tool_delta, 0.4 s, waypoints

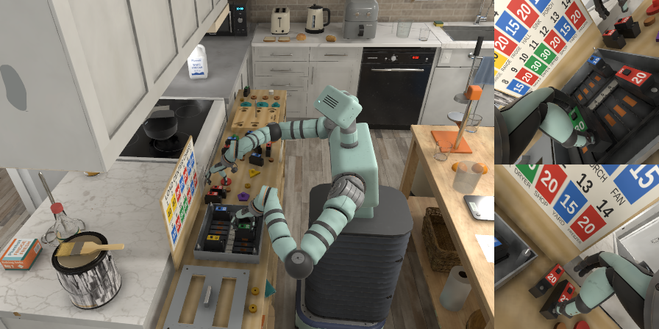R -180 1069 1348, 0 100 0, -99 0 13, 60, tips 13 3 104, 18 75 105, 3 75 105. L -57 1089 1083, -1 100 -1, 99 0 -14, 43, tips 12 -11 104, 17 -66 105, 3 -67 105. Base. Camera 2012, -2 58 81, 100 4 0

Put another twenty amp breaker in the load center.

R478506522500500500501t500499500i500499500m500500500 L500500507500500500486t501478496i500514497m500507498 B500500500
